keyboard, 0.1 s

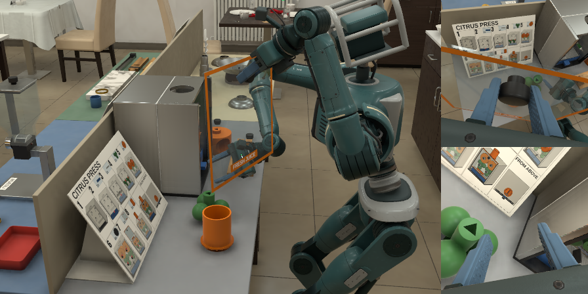R -22 777 1521, -88 47 9, -31 -70 64, 58. L 61 361 1191, -60 67 44, 59 1 81, 35. Base. Camera 1685, 0 41 91, 100 1 0

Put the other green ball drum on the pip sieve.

R> f1 s6 i1 q1 l5 L> x35
